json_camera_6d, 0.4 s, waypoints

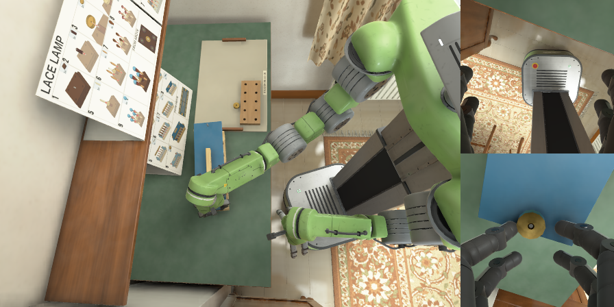R -59 188 1062, 8 33 94, 91 -41 7, 37, tips 19 -27 147, 18 26 147, -18 26 147, -18 -26 147. L 205 263 991, 7 33 94, -27 -90 34, 126, tips 18 74 147, 18 -74 147, -18 -74 147, -18 74 147. Base. Camera 1213, -8 -33 -94
{"right": {"position": [-0.059, 0.188, 1.062], "rotation": [-0.408, -0.848, 0.338, 0.910, -0.410, 0.068], "gripper": 0.037, "thumb": [0.019, -0.027, 0.147], "index": [0.018, 0.026, 0.147], "middle": [-0.018, 0.026, 0.147], "ring": [-0.018, -0.026, 0.147]}, "left": {"position": [0.205, 0.263, 0.991], "rotation": [-0.960, 0.278, -0.022, -0.269, -0.902, 0.339], "gripper": 0.126, "thumb": [0.018, 0.074, 0.147], "index": [0.018, -0.074, 0.147], "middle": [-0.018, -0.074, 0.147], "ring": [-0.018, 0.074, 0.147]}, "base": [0.000, 0.000, 0.000]}

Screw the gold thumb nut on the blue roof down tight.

{"right": {"position": [-0.049, 0.176, 1.066], "rotation": [-0.979, -0.150, 0.140, 0.188, -0.930, 0.316], "gripper": 0.036, "thumb": [0.019, -0.026, 0.147], "index": [0.018, 0.026, 0.146], "middle": [-0.018, 0.026, 0.147], "ring": [-0.018, -0.026, 0.146]}, "left": {"position": [0.205, 0.263, 0.991], "rotation": [-0.960, 0.278, -0.023, -0.269, -0.902, 0.339], "gripper": 0.126, "thumb": [0.018, 0.074, 0.147], "index": [0.018, -0.074, 0.147], "middle": [-0.018, -0.074, 0.147], "ring": [-0.018, 0.074, 0.147]}, "base": [0.000, 0.000, 0.000]}
